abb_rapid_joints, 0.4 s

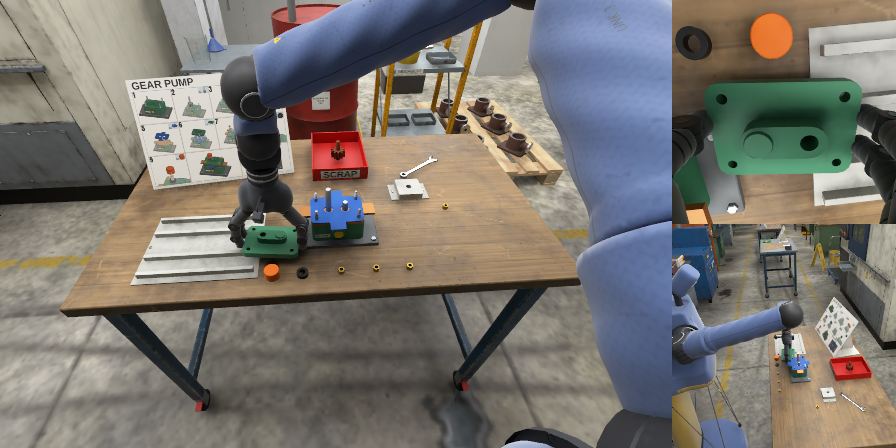R joints 112 19 -114 115 -64 11 111, 652 24 42, 1 5 -100, 29 96 5, 122, tips 0 -73 177, 15 70 178, -15 73 178. Torso joints 647. Base. Head -12 45. Camera 139 -21 585, 69 -15 -71, -21 -98 0
MoveAbsJ [111.5,19.4,-113.8,115.0,-63.9,10.7,111.1], vmax, fine, tool0;
g_MoveTo 122.0;
Set_thumb [0.0,-72.8,177.2];
Set_index [15.2,70.5,178.4];
Set_middle [-15.2,72.9,178.4];
Set_torso [646.8];
Set_base [0.0,0.0,0.0];
Set_head [-12.2,44.6];

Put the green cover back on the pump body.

MoveAbsJ [112.5,19.2,-112.7,115.1,-64.7,11.9,111.7], vmax, fine, tool0;
g_MoveTo 107.3;
Set_thumb [0.0,-42.0,177.3];
Set_index [15.2,45.8,179.4];
Set_middle [-15.2,48.1,180.2];
